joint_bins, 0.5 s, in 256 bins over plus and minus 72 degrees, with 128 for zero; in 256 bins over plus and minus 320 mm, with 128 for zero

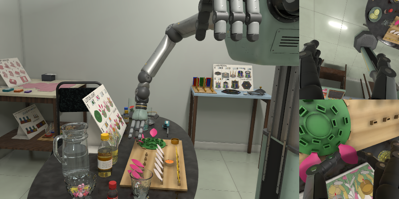R joints 68 65 -123 86 -23 11 39, 417 -390 53, 10 35 -93, 28 89 36, 37, tips 0 -29 145, 23 93 137, 0 25 146, -23 92 138. L joints 4 133 5 124 -69 40 -138, 376 413 550, 0 0 -100, 0 -100 0, 126, tips 0 76 145, 23 -74 147, 0 -74 147, -23 -74 147. Torso joints 882. Base. Camera 537 823 530, -14 -97 -22, -99 13 3

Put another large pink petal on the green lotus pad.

128 128 128 128 128 128 128 75 128 127 128 128 128 128 128 130 128 128 127 130 128 128 128 128 128 128 128 255 128 128 128 128 128 128 128 128 128 128 128 128 128 128 128 128
